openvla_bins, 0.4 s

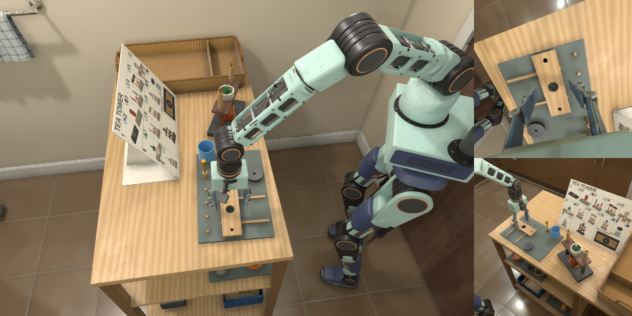R -21 139 1038, -1 61 79, -100 7 -6, 78. Base. Camera 969, 0 -61 -79

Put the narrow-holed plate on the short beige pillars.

128 132 137 128 128 128 144 128 128 128
